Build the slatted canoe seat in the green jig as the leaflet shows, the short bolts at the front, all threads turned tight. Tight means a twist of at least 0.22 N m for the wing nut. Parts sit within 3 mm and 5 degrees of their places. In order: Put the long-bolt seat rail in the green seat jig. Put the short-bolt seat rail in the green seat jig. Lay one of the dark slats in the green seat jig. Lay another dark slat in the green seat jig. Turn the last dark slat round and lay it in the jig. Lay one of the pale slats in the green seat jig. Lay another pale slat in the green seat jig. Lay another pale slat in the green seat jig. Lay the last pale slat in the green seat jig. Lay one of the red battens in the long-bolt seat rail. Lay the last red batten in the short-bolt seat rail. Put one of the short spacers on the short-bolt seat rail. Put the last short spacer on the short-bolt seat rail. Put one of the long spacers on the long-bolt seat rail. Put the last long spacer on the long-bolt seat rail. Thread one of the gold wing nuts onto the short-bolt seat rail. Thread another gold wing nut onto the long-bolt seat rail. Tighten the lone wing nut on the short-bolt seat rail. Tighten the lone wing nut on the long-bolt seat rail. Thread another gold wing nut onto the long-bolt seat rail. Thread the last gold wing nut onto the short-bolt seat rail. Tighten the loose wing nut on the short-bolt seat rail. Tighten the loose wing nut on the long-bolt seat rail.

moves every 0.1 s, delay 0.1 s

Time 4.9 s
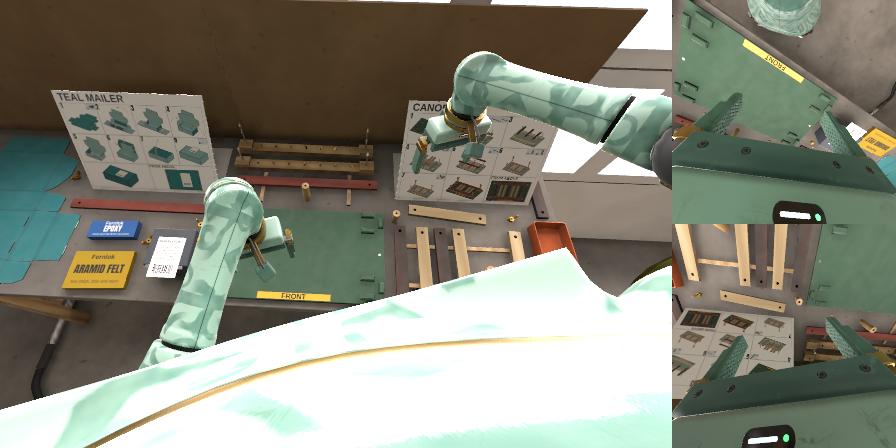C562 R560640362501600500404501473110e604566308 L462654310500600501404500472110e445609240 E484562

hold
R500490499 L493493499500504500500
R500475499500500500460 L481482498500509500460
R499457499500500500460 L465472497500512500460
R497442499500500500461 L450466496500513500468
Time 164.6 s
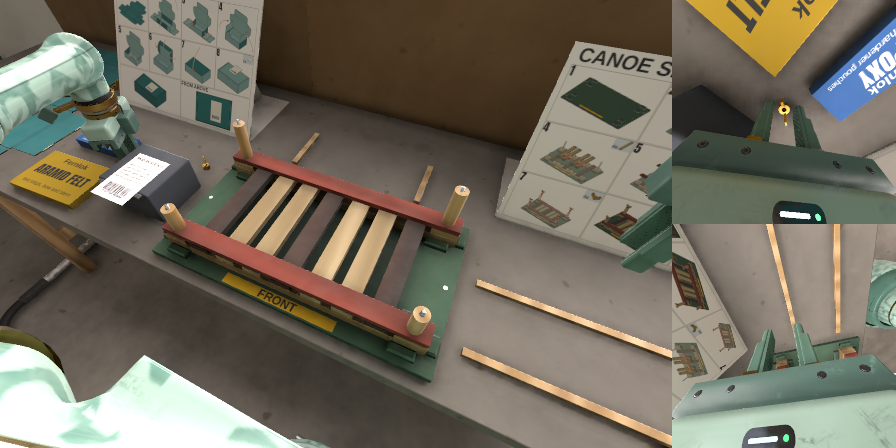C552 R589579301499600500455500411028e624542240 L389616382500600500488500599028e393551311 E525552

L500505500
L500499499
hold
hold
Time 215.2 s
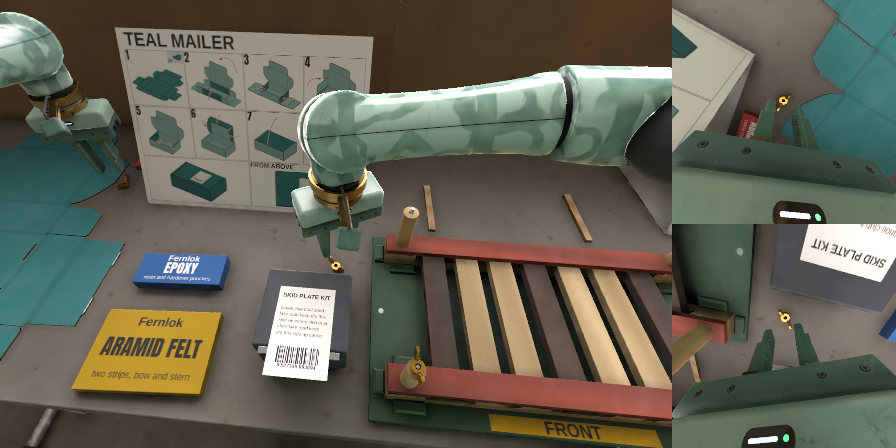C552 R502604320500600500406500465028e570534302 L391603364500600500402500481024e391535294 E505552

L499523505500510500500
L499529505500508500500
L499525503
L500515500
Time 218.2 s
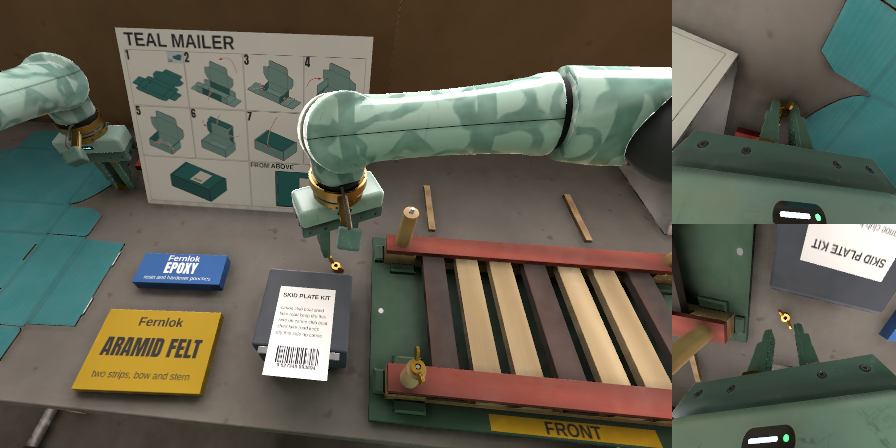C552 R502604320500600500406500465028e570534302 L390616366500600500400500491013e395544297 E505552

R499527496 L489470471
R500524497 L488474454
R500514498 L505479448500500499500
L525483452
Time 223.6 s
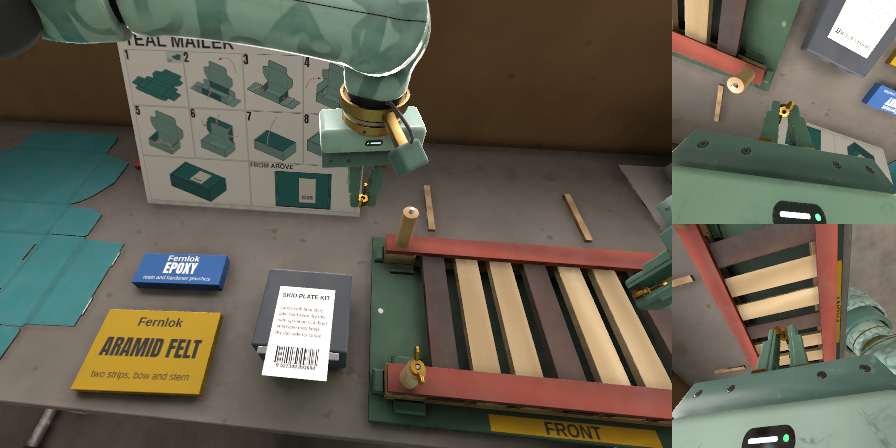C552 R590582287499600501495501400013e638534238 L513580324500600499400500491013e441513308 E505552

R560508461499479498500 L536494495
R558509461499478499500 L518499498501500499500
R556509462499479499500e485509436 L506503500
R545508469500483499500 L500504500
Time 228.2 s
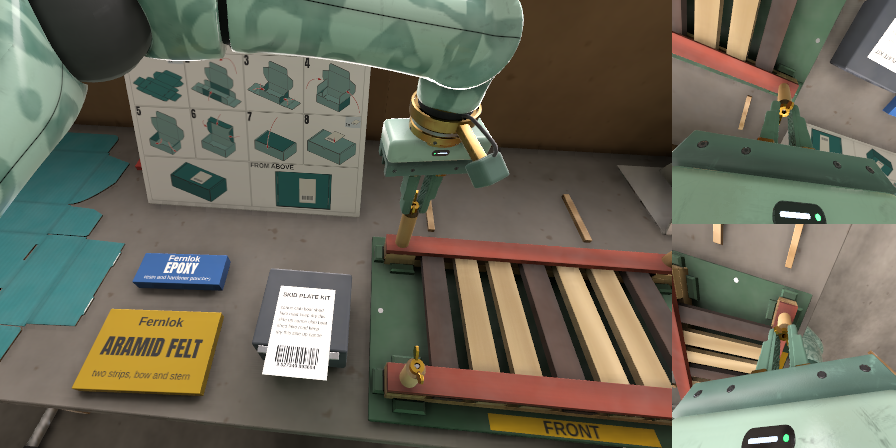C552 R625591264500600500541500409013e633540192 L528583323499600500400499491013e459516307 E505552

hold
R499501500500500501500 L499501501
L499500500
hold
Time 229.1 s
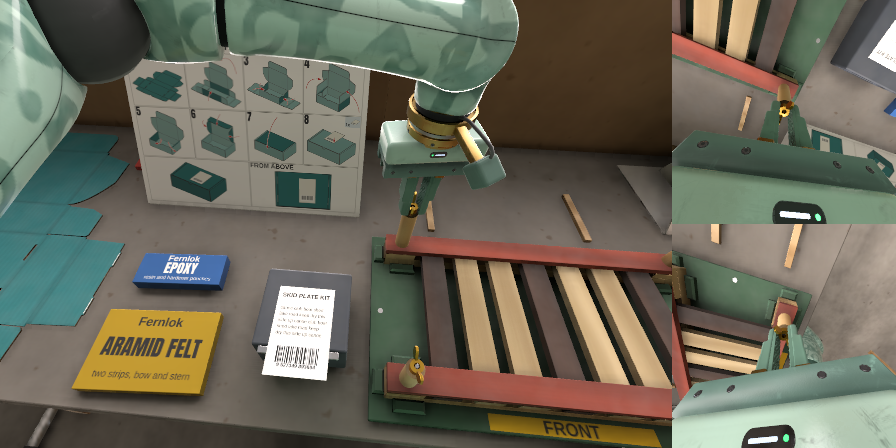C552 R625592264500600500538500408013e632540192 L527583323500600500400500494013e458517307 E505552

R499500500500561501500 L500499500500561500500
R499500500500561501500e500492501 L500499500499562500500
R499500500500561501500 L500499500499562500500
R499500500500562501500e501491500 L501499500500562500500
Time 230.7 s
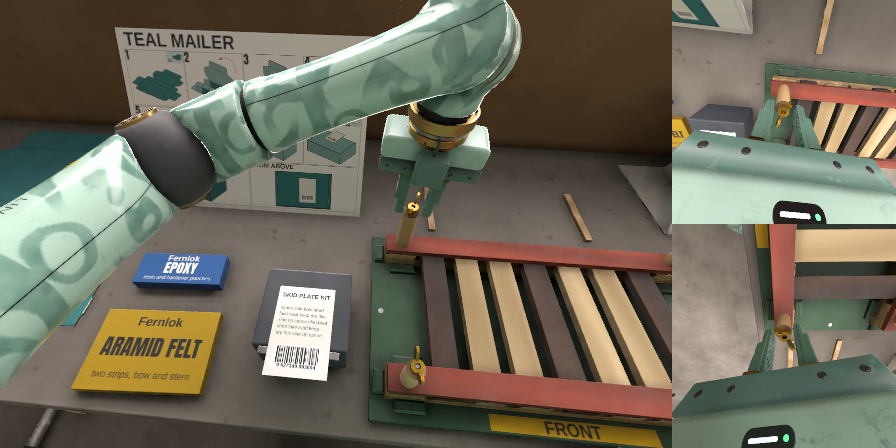C552 R626592263500600500491500600042e632523193 L527583323500600501597500476042e460549308 E505552

R500497500501443500500e500509498 L500497500501443500500
R500496500500438500500e501514497 L500496499501438500500
R500497500500438499500e501513498 L500497500500438499500
R500498500500438499500 L500498500500438499500
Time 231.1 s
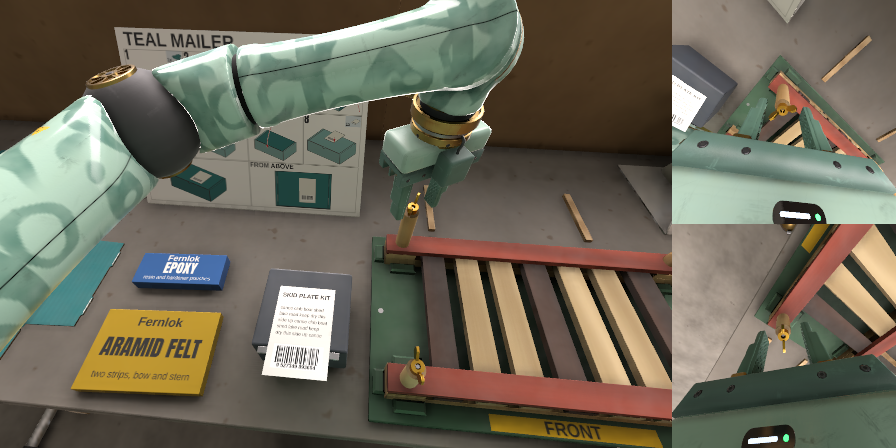C552 R625591263500600501423499563046e632526192 L528582323499600501585500553046e459541310 E505552

R500499499500438500500e500509499 L499499499500438500500
R500500499500438500500 L499499500501438500500
R500500500500438499500e501513500 L499500500501439500500
R500499500500438499500 L499499500501439500500e501483498
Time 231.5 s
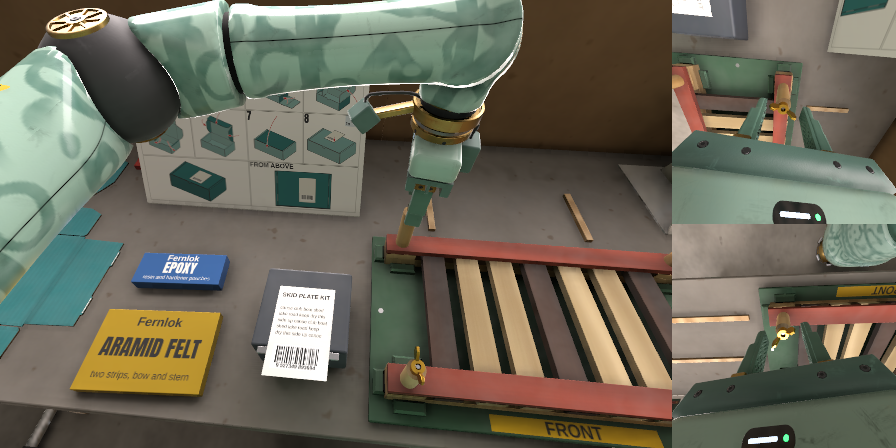C552 R625591263499600501402499478046e632530191 L528582323499600501511499599046e457531310 E505552

R500499500500439499500 L499499500500439499500
R500500500500439499500e500509500 L500500500500438499500
R499499500500438499500e500511500 L499499500501438500500
R499499499500446500460 L499499499501447500460
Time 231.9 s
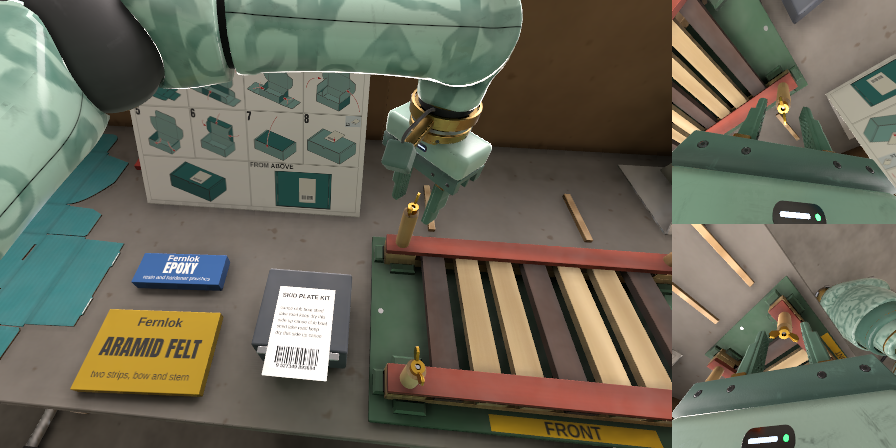C552 R625591263500600501456500410046e633535191 L528582323499600500429499571046e458523309 E505552

R500500499500488500460 L500499499500488500460
R500500500500534500471e500494499 L500500500499533500464
R500500500500557500500 L500501500499557500500
R500500500500562501500e500491501 L500500500499563500500
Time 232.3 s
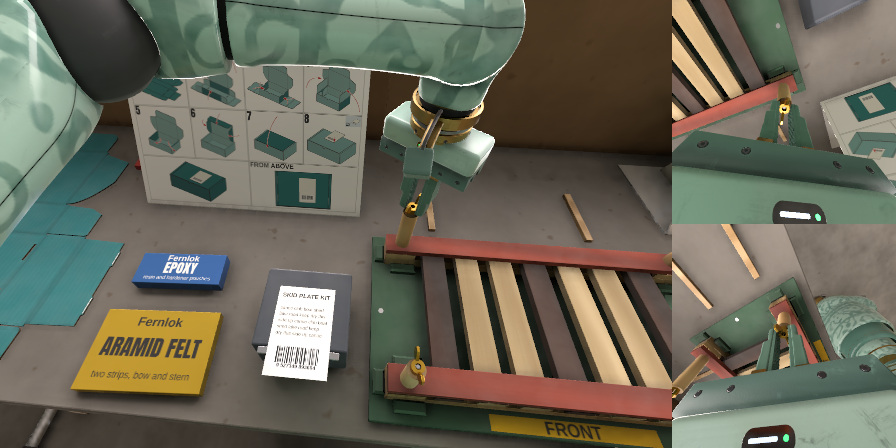C552 R625591263500600501455501411013e632536191 L528582323499600500430499571014e458521308 E505552

R500500499500562501500 L500500500499564500500
R499500499500562501500e499489500 L500500500499563500500
R499500499500562500500e500491501 L500500500500563500500
R499500499499562501500 L500500500500563499500
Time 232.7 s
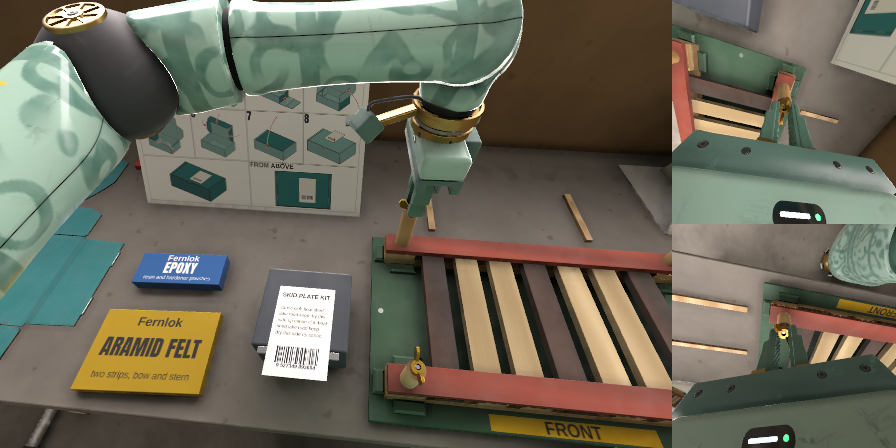C552 R626591263500600501402500480013e632531191 L528582323499600500513500599014e458530310 E505552

R499500499500562501500e500490501 L500500500499562499500
R498500499500562501500 L500500500499562500500
R498500499500562501500 L500500501500562500500
R498500499500562502500e498488500 L501500501500562499500
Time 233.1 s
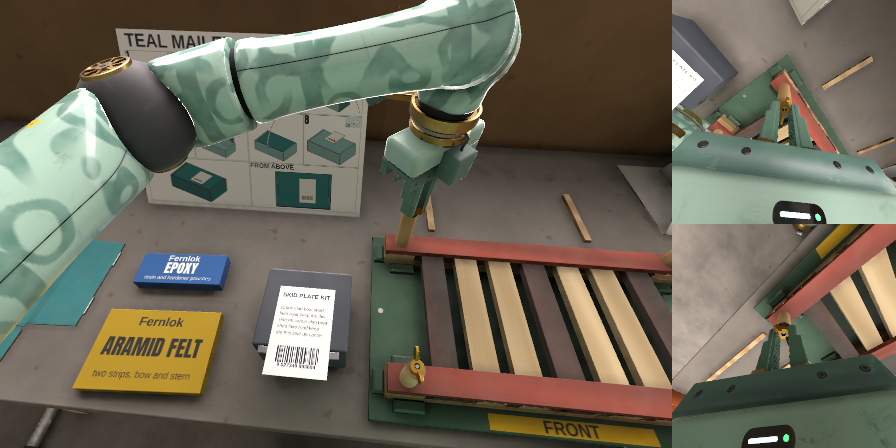C552 R626591264501600501423500564013e632528192 L527583323499600500586501552014e458539310 E505552

R497500499500561502500 L501500501500562499500
R497500499500553501533e499492501 L501500501500555499532
R497500499500512501500 L502500501501513499500
R499500500500467501500e501508498 L502500500501467499500e498492501
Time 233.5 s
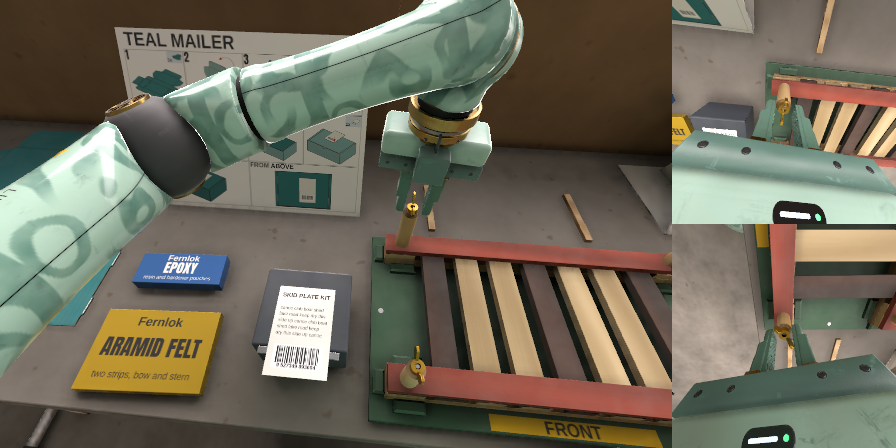C552 R626591263501600500490500600039e632522192 L527582323500600500597500477040e459546309 E505552

R500500500500443500500 L500499500501443500500
R500500500500438500500e501512499 L499500500501439500500
R499499500500438500500 L500500500501438500500
R500499500500438499500e501512499 L500499500500438499500
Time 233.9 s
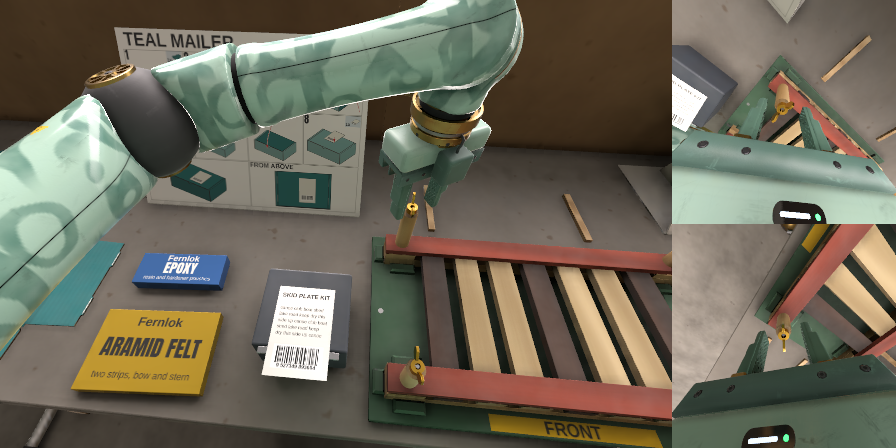C552 R625591263500600501422499563046e632526192 L528582323499600501585500553046e458540310 E505552

R500499499500439499500 L500498500500438499500
R500499499500439499500e501513500 L499499500501439500500e499482499
R500500500500438500500 L499500500501439500500
R500500500500438500500e501512500 L500500500500438500500
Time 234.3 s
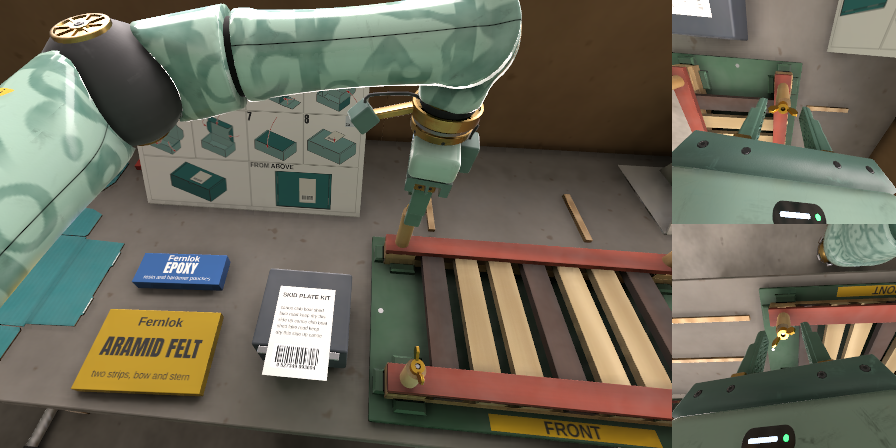C552 R625591263500600501402500479046e632531191 L528582323499600501512499599046e458532310 E505552

R499500500500438499500 L499500500500438500500
R499499500500438499500e501511501 L499499500501438500500
R500499499500439499500 L499499500501439500500
R500499499500447499460e499510499 L499499500501447499460
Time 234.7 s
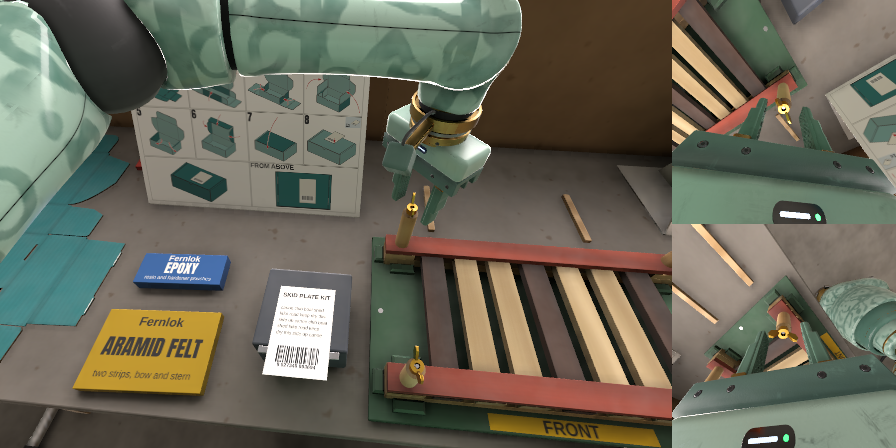C552 R625592264499600500456500410046e633536192 L528583324499600500429499571046e458523309 E505552

R500500499500488500460 L500500499500488500460
R499500501500533500461e501496501 L500500499499533500471
R500499500500557500500 L501499499499558500500
R500499499500562501500e500489500 L500499499499563500500
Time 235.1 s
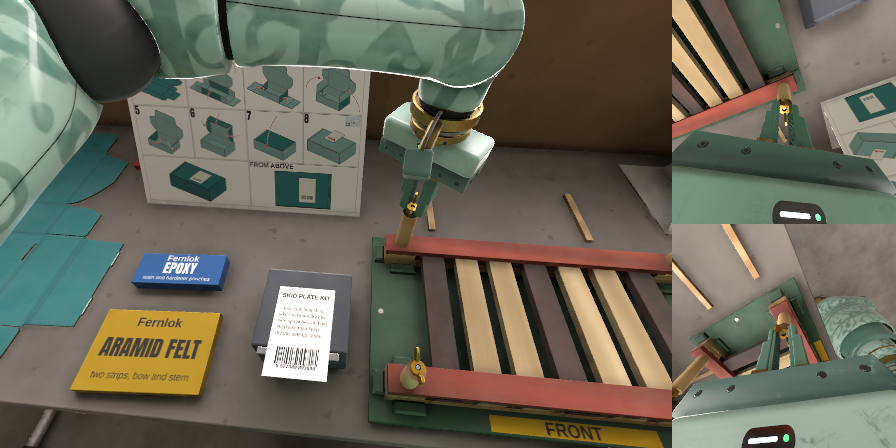C552 R625592264500600500455500411013e632537191 L528583323499600500430499571013e458521308 E505552

R500499499500562501500 L500499500499563500500
R499499500500562501500e499490500 L500499501499562500500
R499499499500562500500 L500498500500562499500
R499500499500562501500e500491500 L500498500500561499500
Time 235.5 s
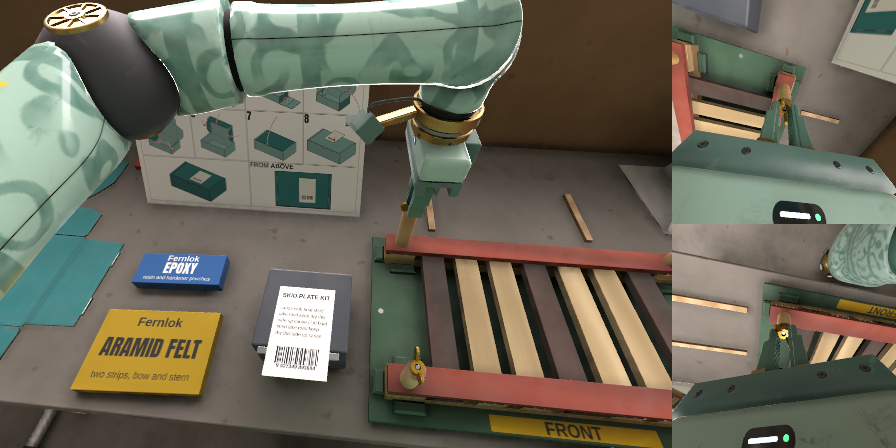C552 R626591264500600501402500480013e632532191 L528583323499600500513500599013e458530310 E505552

R499500499500562501500 L500499500500562499500
R498499499500562501500e499490500 L500499501500562500500
R498499499500562501500 L500499501500562500500
R498500499500562501500e499490501 L500498501500562500500
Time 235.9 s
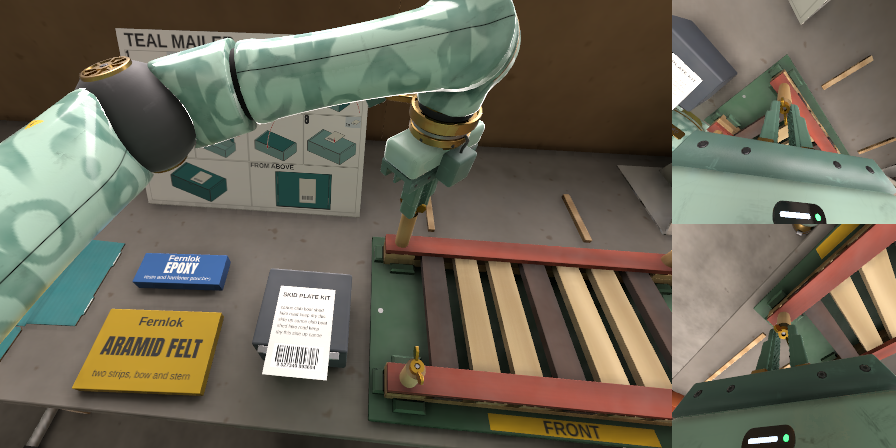C552 R626591264501600501423500564013e632527192 L527583323499600500586501551013e458539310 E505552

R497500499500562501500 L501498501500562499500
R497500499500558501500e498490501 L501498501500558499500e506522496
R497500499500537501500 L502498502500537499500
hold
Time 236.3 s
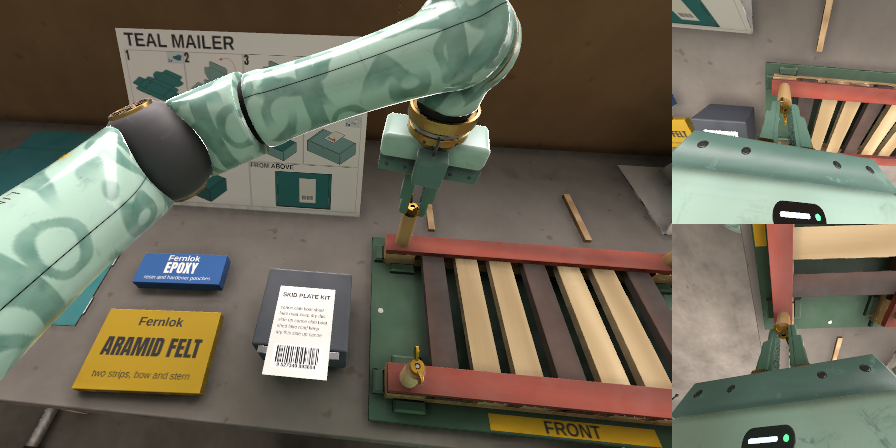C552 R626591263501600500497500600013e632522193 L527583323499600500596501470013e460547309 E505552

R497500500500502501500 L502498502501502499500
hold
R497500500500495501533 L501498501501496499533
R497500500500474501500 L502498501501475499500
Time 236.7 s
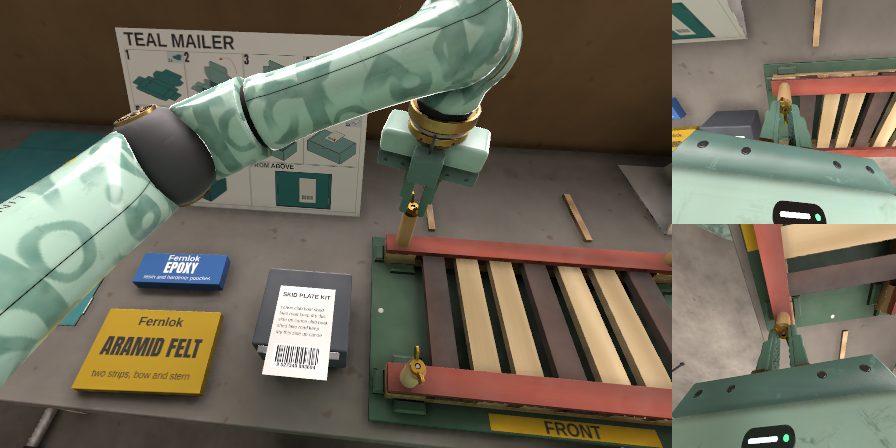C552 R626591263501600500502500600013e632522193 L527583323499600500594501466015e460549309 E505552

R497499500500452501500e501510498 L501499500501452499500
R497499499500440501500 L499499500501440500500
R498499499500437500500e501513498 L499499500501438500500e496480503
R500500500500438500500 L500500500501439500500
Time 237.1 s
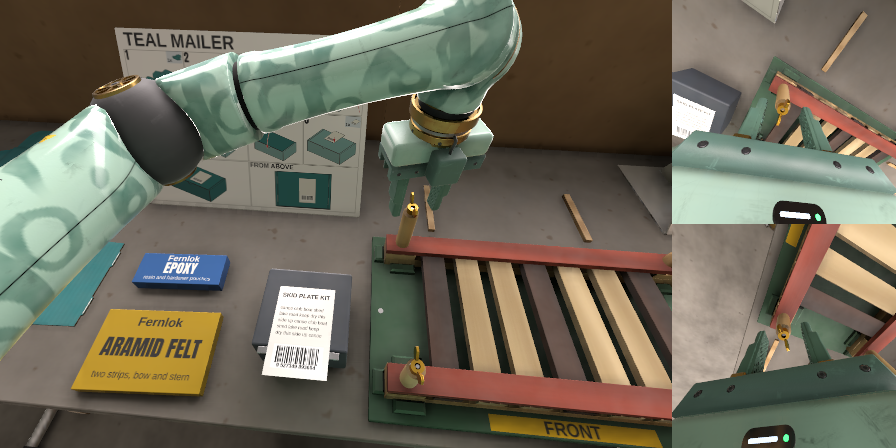C552 R625591263500600501439500579046e632525192 L528582323499600501594500533046e459543310 E505552

R501500500500438500500e501512499 L500500499501439500500
R500499500500438499500 L500499500501438500500
R500499500500438499500e501511500 L500499500501438499500
R500500500500438499500 L499500500500438499500
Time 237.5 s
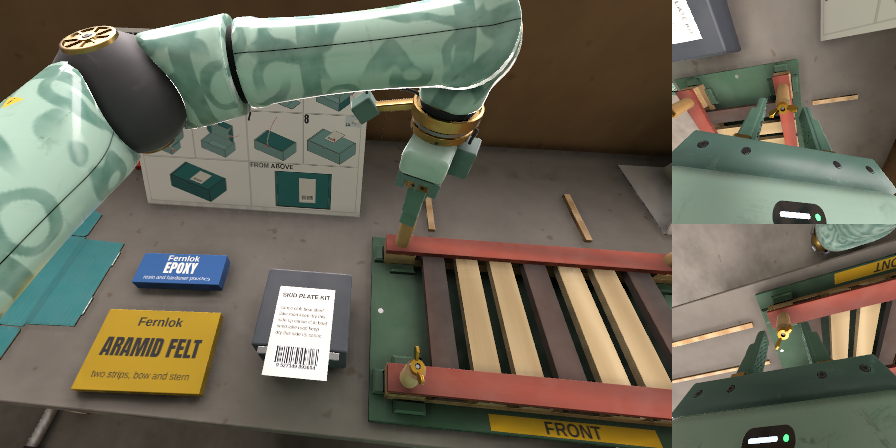C552 R625591264500600501400500501046e632529192 L528582323499600501533499594046e458534310 E505552

R500500500500439500500e501513500 L499500500500439500500
R499499499500439500500 L499499500500439500500
R499499499500438499500e500511501 L500499500501438500500
R500500499500438499500 L499500500501438500500
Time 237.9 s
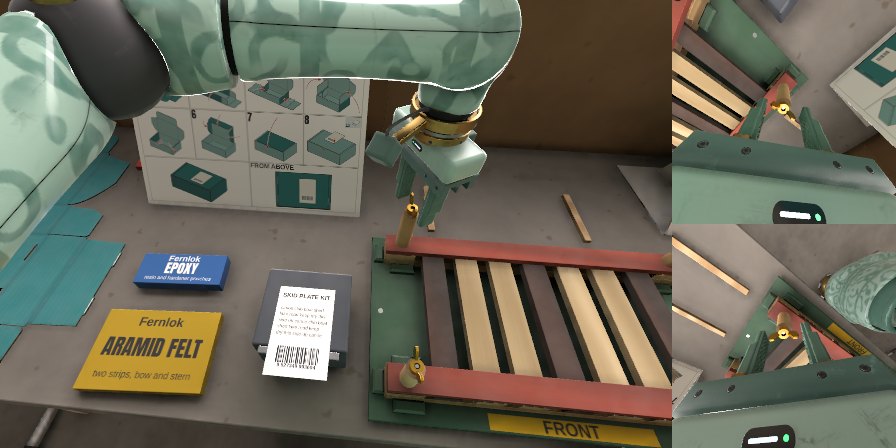C552 R625592264499600501437500422046e632534192 L528583324499600500447499585046e458525309 E505552

R500499501500446499460e500511500 L499499501501447500460
R500499500500488500460 L500498499500489499460
R499500499500534500461e501495501 L500499498499534500471
R499500500500557500500 L500500500499557500500
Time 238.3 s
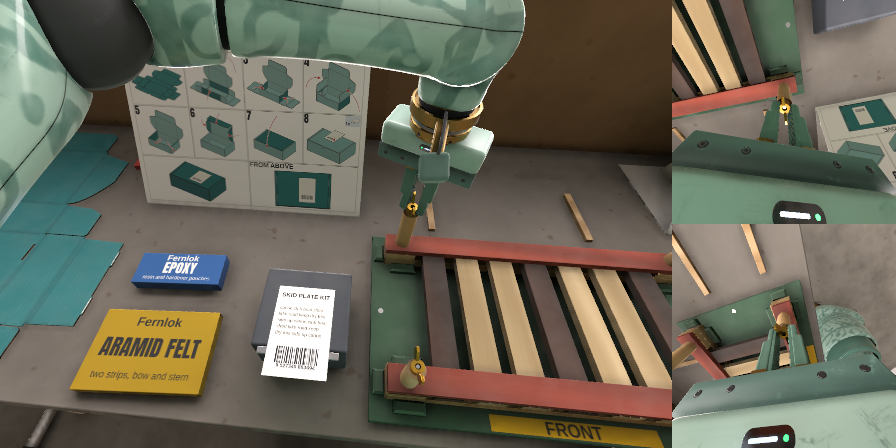C552 R625591263500600501475500403013e632537191 L528582323500600500417499556013e458518308 E505552

R499500500500562501500e500489500 L500500500499562500500
R500500499500562501500 L500500499499562500500
R500500499500562501500e499491500 L500500499499562500500
R499500499500562501500 L500500500500562500500
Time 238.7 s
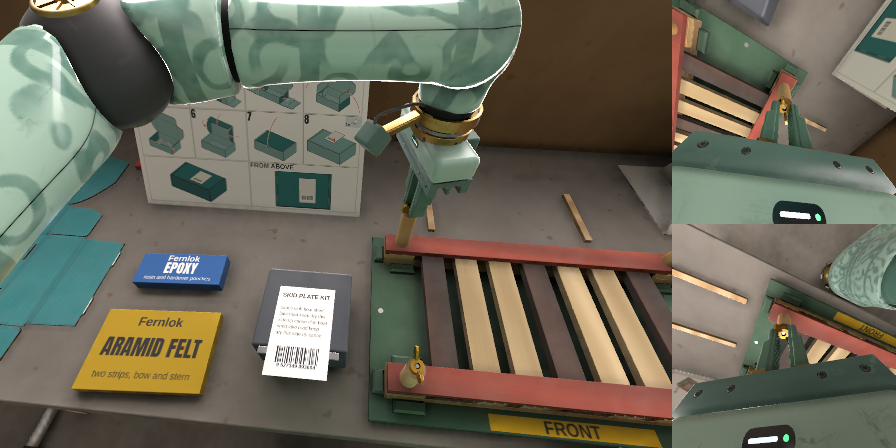C552 R626591264500600501409500458013e633533191 L528583323499600500491500600013e458527309 E505552

R499500499500562501500e499489501 L500500500500562500500
R499500499500562501500e499490501 L500500500499562500500
R498500499500562501500 L500500501499562500500
R498500499500562501500e499489501 L500499501500562499500e503525498
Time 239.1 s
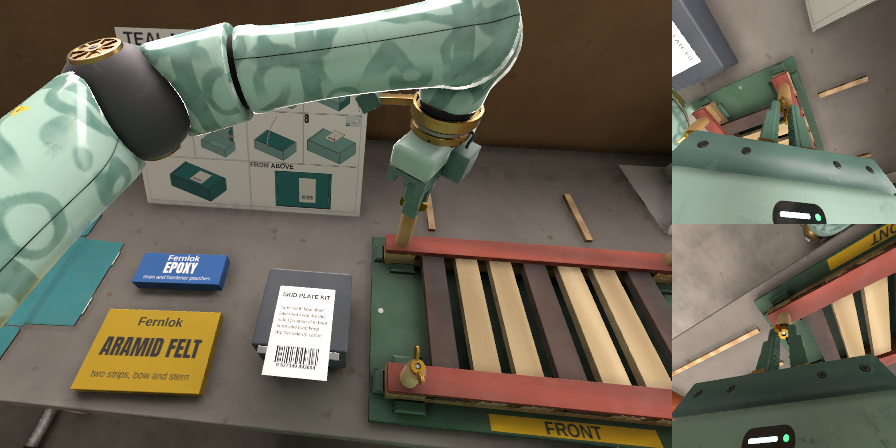C552 R626591264501600501411500545013e632528192 L527582323499600500572501569013e458536310 E505552

R498500499500562501500 L501499501500562499500
R498500499500562502500e499490501 L501499502500562499500
R497501499500554502533 L501499502500553499533
R497500499500512501500 L502499502501512499500
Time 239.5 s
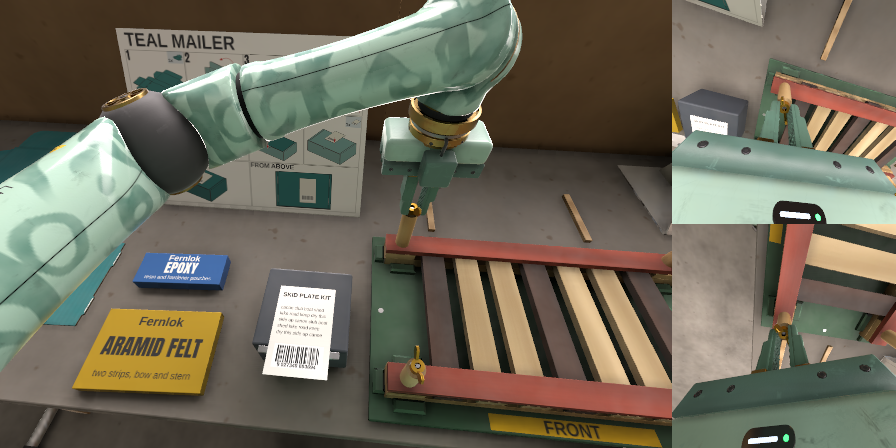C552 R626591264501600501479499598013e632524192 L527583323499600500599501488013e459545309 E505552

R499500500500467500500e500506499 L502499502501467499500
R501500501500443500500e501514498 L502500502501443499500
R501500501500438500500 L502500502501437500500
R500500500500438500500e501512499 L501499501501437500500e497480501
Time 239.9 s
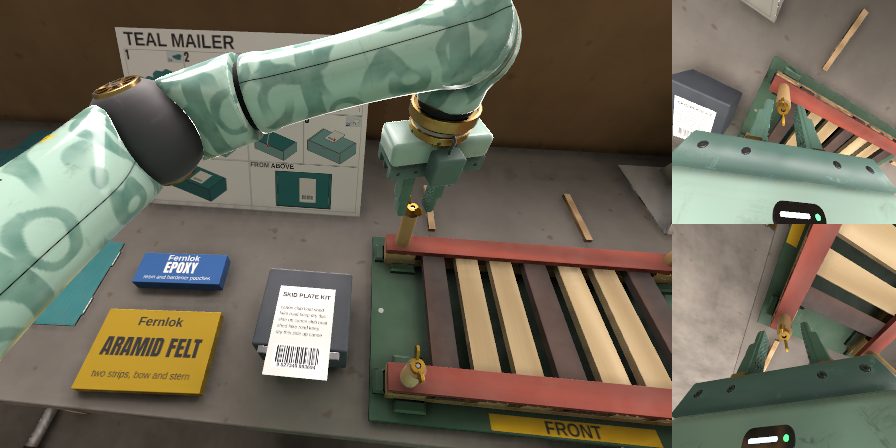C552 R625591263500600501438499579046e632525192 L527583323500600500595500531044e458543309 E505552

R500499499500438499500 L499498499501438500500
R500499500500438499500e502513500 L499499499501438500500
R500500500500439499500 L499500500501438500500
R500500500500439500500e500510500 L500500501501438500500
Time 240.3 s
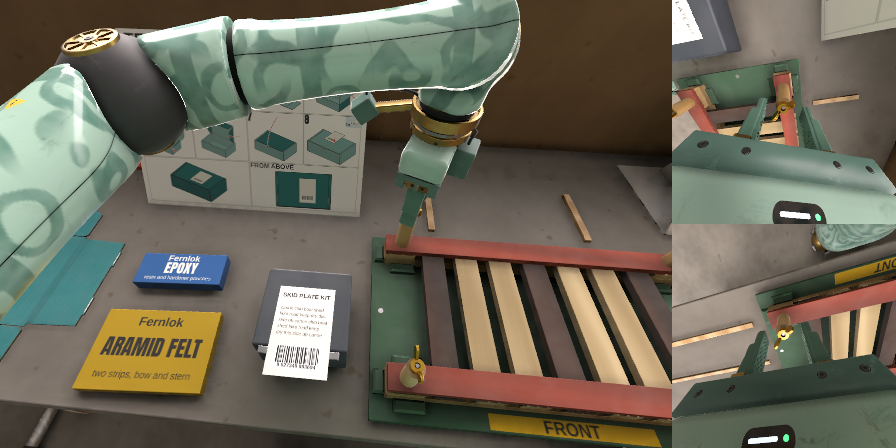C552 R625592264500600501400500501046e632530192 L528583323499600501534500594046e458534310 E505552

R499499499499438499500 L499500500501438500500
R499499500500438499500e501512500 L499499500501438500500
R500499500500438499500 L499498500501439499500e499479496
R500500499500438500500 L500499499501439499500
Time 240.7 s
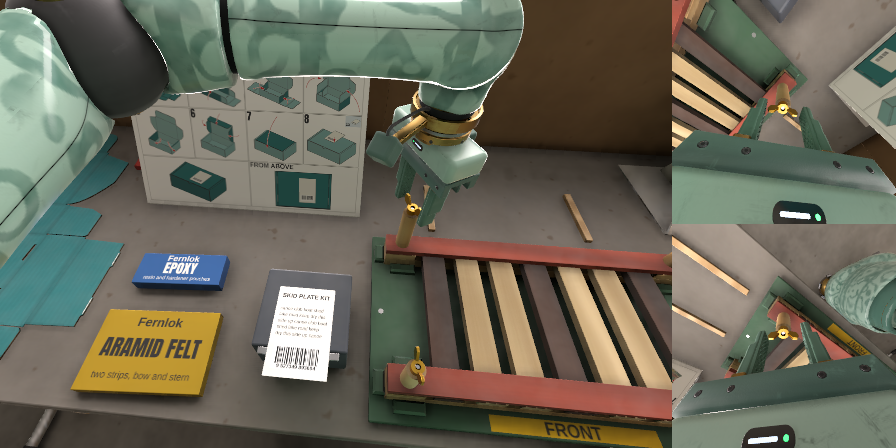C552 R625592264500600501437500422046e632534191 L528583324499600501447499585046e458525309 E505552

R499500500499447500460 L499501500500447500460
R500499500500488500460e500502501 L500499501500488500460
R500499499500533500464 L500499499499533500464
R500500499501557500500e499492499 L500500499499558500500
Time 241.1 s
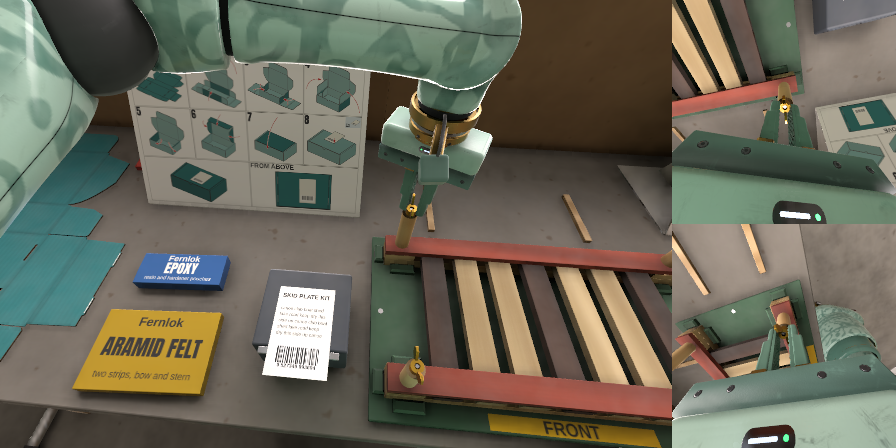C552 R625592264499600500475500403013e633538192 L528583324499600500417499555013e458519308 E505552

R500500500500562500500 L499500499499563500500
R500500500500563500500e500491500 L499499500500563500500
R499500499500562500500 L499499500500562500500
R499500499500562500500e499489501 L499499500500562500500
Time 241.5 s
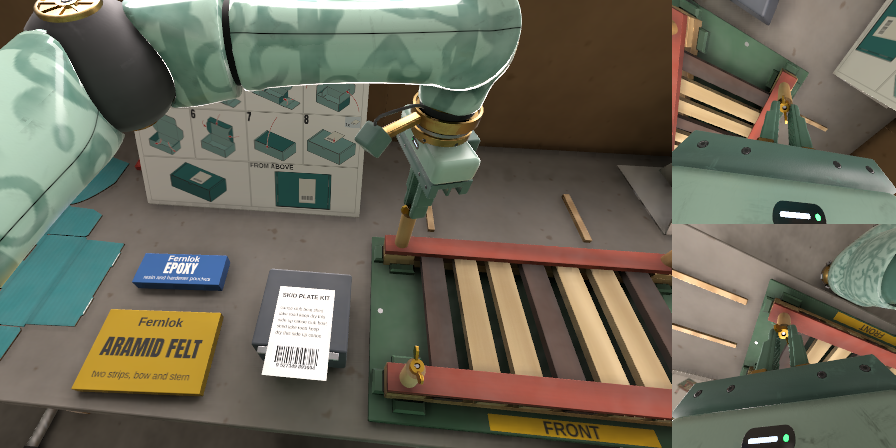C552 R625592264500600501409500459013e632533192 L528583323499600500491500600013e458528310 E505552

R499500499500562501500 L499499501500562500500
R499500499500562501500e499491500 L499499501500562500500
R498500499500561501500 L499499501500562500500
R498500499500562501500e499489500 L499499502500562500500
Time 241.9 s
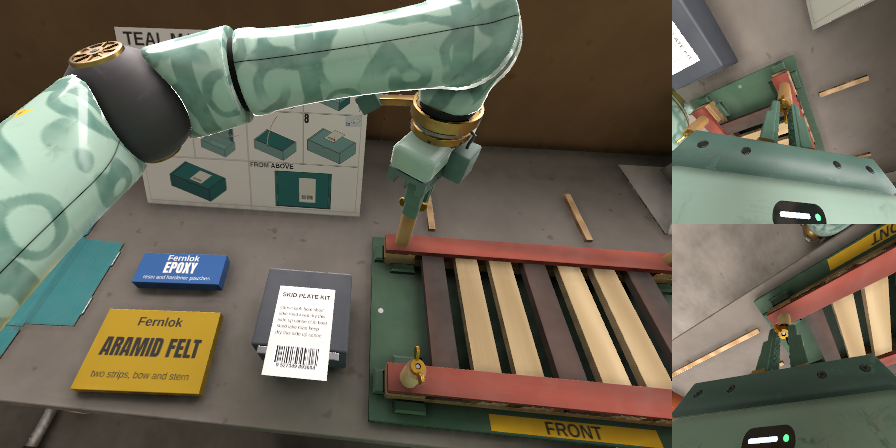C552 R626591264500600501411500546013e632528192 L528583322499600500572500569013e458536310 E505552

R498500499500562501500 L500499502500562500500
R497500499500562501500e499490501 L500499503500562499500
R497500499500553501533 L501499503500554499533
R497500500500512501500 L502499503501512499500e502508498
